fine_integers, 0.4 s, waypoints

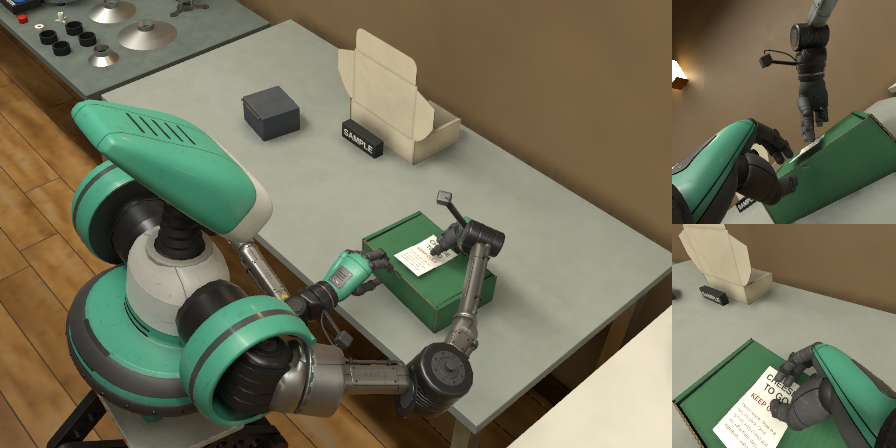R 625 -1 876, -27 51 -82, 94 34 -10, 23, tips 15 28 124, 24 65 125, 7 66 125, -10 40 66, -21 39 60. L 478 10 870, 81 14 -57, -58 -3 -82, 20, tips 15 -29 124, 24 -65 125, 6 -65 125, -10 -40 66, -22 -39 59. Base. Camera -268 -866 2066, 43 60 -68, 82 -58 1
62507,-137,87567,-15063,-20810,-3591,2284,1510,2783,12405,2366,6504,12495,652,6631,12513,-989,4022,6594,-2130,3898,5982,47817,1013,86952,-16975,15297,-7355,2049,1489,-2916,12421,2375,-6455,12536,614,-6474,12499,-987,-4027,6577,-2155,-3935,5927,0,0,0

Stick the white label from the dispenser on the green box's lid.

62515,-143,86731,-15080,-20761,-3437,3185,1522,2814,12384,2365,6521,12499,636,8420,12978,-925,4020,6585,-2102,3876,6032,48555,2338,83680,-17965,16207,-7221,2076,1473,-2922,12423,2373,-6506,12587,612,-6445,12575,-991,-4018,6577,-2126,-3940,5895,2,-10,-2
